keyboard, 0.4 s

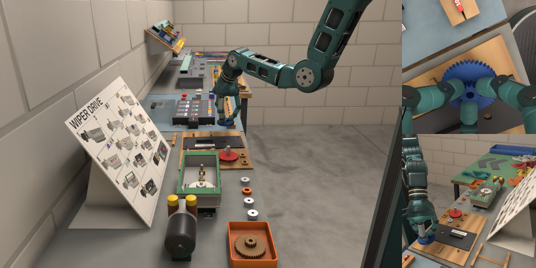R 87 405 1108, 0 100 0, 55 0 -84, 15, tips 0 -15 151, 15 8 152, -14 8 152. Base. Camera 1329, -1 39 92, 100 2 0

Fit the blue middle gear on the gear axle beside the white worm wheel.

> a16 r50 s69 q7 x14
